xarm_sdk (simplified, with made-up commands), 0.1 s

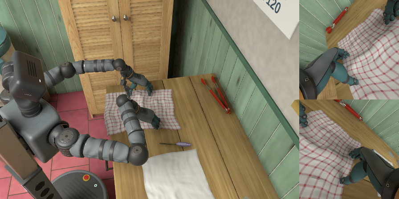R 410 -288 867, -3 3 -100, 69 -73 -4, 86, tips 15 -4 124, 21 98 125, 4 95 125, -12 98 122, -28 96 107. L 552 -139 867, -3 3 -100, -66 75 4, 89, tips 15 6 124, 21 -99 125, 4 -98 125, -13 -100 122, -27 -98 106. Camera -163 -739 1879, 53 39 -75, 60 -80 0
right.set_servo_cartesian([409.5, -287.5, 867.0, -177.6, -0.1, 43.4])
right.set_gripper_position(759)
right.move_thumb(15.4, -4.2, 123.9)
right.move_index(21.3, 97.6, 125.4)
right.move_middle(3.8, 95.4, 124.8)
right.move_ring(-12.5, 97.9, 121.5)
right.move_little(-27.6, 95.9, 106.6)
left.set_servo_cartesian([551.6, -138.6, 867.1, 177.6, -0.1, -138.9])
left.set_gripper_position(788)
left.move_thumb(14.9, 5.5, 123.9)
left.move_index(21.3, -98.9, 125.4)
left.move_middle(3.8, -97.9, 124.8)
left.move_ring(-12.7, -99.6, 122.0)
left.move_little(-27.4, -97.7, 105.7)

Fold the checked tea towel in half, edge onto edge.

right.set_servo_cartesian([418.2, -298.9, 865.3, -177.3, -0.2, 43.4])
right.set_gripper_position(772)
right.move_thumb(15.3, -4.2, 123.9)
right.move_index(21.2, 97.4, 125.1)
right.move_middle(3.8, 98.4, 125.8)
right.move_ring(-12.4, 97.6, 121.4)
right.move_little(-28.0, 98.4, 105.3)
left.set_servo_cartesian([557.9, -146.3, 864.5, 177.4, -0.1, -138.9])
left.set_gripper_position(796)
left.move_thumb(14.8, 6.3, 123.9)
left.move_index(21.3, -98.4, 125.0)
left.move_middle(3.7, -99.3, 125.0)
left.move_ring(-12.7, -99.1, 121.9)
left.move_little(-27.9, -98.9, 105.0)
